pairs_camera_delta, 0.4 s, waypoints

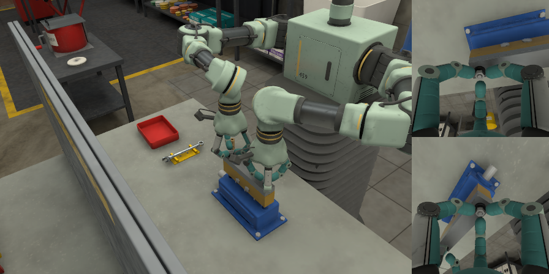R 73 46 945, 7 79 61, 77 -43 48, 19, tips 0 -17 132, 15 9 132, -15 9 132. L 157 118 842, 7 79 61, -79 -33 52, 20, tips 0 18 132, 15 -9 132, -16 -9 132. Base. Camera 777, -7 -79 -60

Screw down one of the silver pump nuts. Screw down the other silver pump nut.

R: position x=+0 y=+1 z=+0 rotation rx=-4.1 ry=-48.1 rz=-36.7 grip=-1 thumb thumb_x=+0 thumb_y=+1 thumb_z=+0 index index_x=+0 index_y=+1 index_z=+0 middle middle_x=+1 middle_y=-1 middle_z=+0 | L: position x=+0 y=+0 z=+0 rotation rx=-4.5 ry=-47.7 rz=-37.0 grip=+1 thumb thumb_x=+0 thumb_y=-1 thumb_z=+0 index index_x=+0 index_y=+0 index_z=+0 middle middle_x=+1 middle_y=+0 middle_z=+0 | base forward=+0 left=+0 turn_left=+0.0
